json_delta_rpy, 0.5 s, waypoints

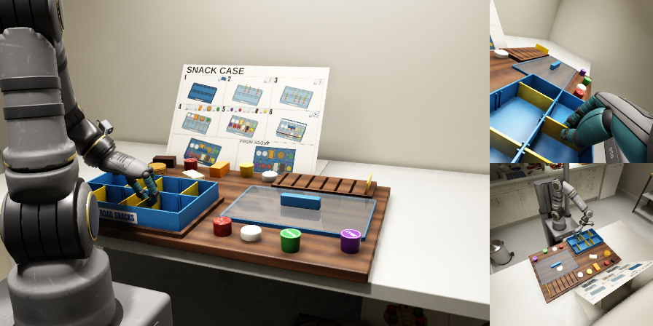R 347 44 65, 33 -12 -94, -10 -99 9, 0, tips 11 33 104, 15 43 105, 3 44 105. Base. Camera -365 -441 406, 88 35 -31, 36 -93 -2

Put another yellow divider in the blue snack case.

{"arm": {"position": {"x": 0.4, "y": 0.1, "z": -5.8}, "rotation": {"roll": 0.0, "pitch": 0.1, "yaw": 0.1}, "thumb": {"thumb_x": 0.3, "thumb_y": -1.0, "thumb_z": 0.0}, "index": {"index_x": 0.2, "index_y": 1.1, "index_z": 0.1}, "middle": {"middle_x": 0.0, "middle_y": 1.0, "middle_z": 0.0}}}
